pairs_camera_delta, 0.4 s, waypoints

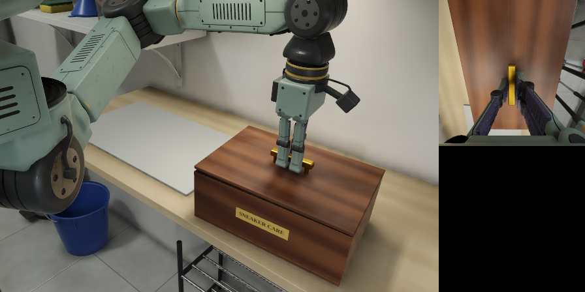R 129 19 617, -3 85 52, -56 42 -72, 13. Base. Camera 462, 3 -87 -49

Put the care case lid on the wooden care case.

position x=-1 y=+4 z=+4 rotation rx=-1.4 ry=+0.1 rz=-0.4 grip=-13 | base forward=+0 left=+0 turn_left=+0.0
